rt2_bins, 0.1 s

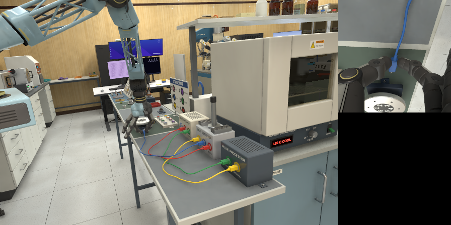R 713 222 882, 7 14 -99, -94 35 -2, 8, tips 0 -17 174, 30 106 172, 0 14 176, -30 108 169. Camera 99 -828 1308, 59 76 -27, 78 -62 -8

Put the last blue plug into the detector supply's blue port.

0 128 126 135 127 129 114 255 128 124 131 128 127 129 128 134 133 128 126 129
